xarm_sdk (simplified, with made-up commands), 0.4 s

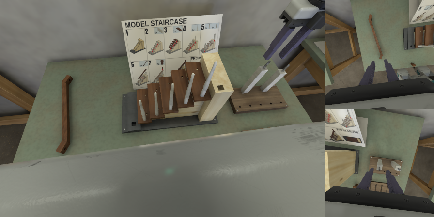R 485 -460 971, 0 0 -100, -3 -100 0, 46. L 390 380 1078, 1 0 -100, 0 -100 0, 35. Base. Head -8 62. Camera 134 -9 1335, 47 -6 -88, -14 -99 0
right.set_servo_cartesian([484.7, -459.7, 971.3, -180.0, 0.1, -1.8])
right.set_gripper_position(307)
left.set_servo_cartesian([390.4, 379.7, 1078.0, 179.9, -0.3, -0.2])
left.set_gripper_position(232)
base.move(0.0, 0.0, 0.0)
head.move(-7.9, 62.0)

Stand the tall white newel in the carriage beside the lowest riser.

right.set_servo_cartesian([484.7, -458.6, 936.8, -180.0, 0.1, -1.3])
left.set_servo_cartesian([390.5, 379.8, 1077.8, 179.9, -0.3, -0.2])
head.move(-7.9, 61.9)
